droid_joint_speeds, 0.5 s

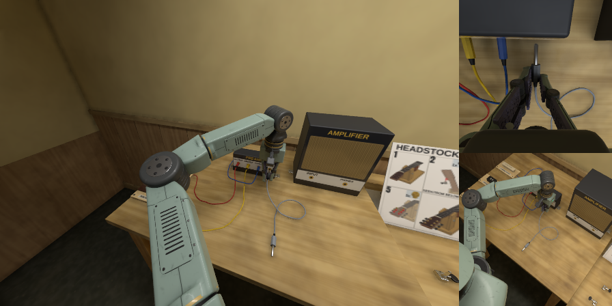R joints -37 103 76 95 78 100 133, 737 -117 62, 7 -2 -100, -25 -97 0, 13. Torso joints 571. Base. Camera 246 6 464, 85 6 -52, 7 -100 0

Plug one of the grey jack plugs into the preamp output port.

[0.03, 0.00, 0.01, -0.04, 0.01, 0.00, 0.02, 1.00, 0.000, 0.000, 0.000, 0.000]
